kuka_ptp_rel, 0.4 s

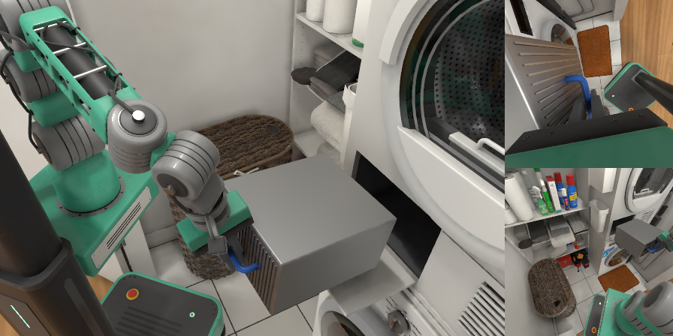R joints 116 -6 29 94 -24 58 -145, -54 -429 1018, 17 -14 -97, -74 64 -22, 11. Torso joints 531. Camera -444 -620 1618, 70 27 -66, 34 -94 -2

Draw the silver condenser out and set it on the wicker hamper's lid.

PTP_REL {A1 -0.70, A2 -7.44, A3 1.71, A4 6.91, A5 -2.50, A6 1.59, A7 -12.77}
GRIP(0.0)
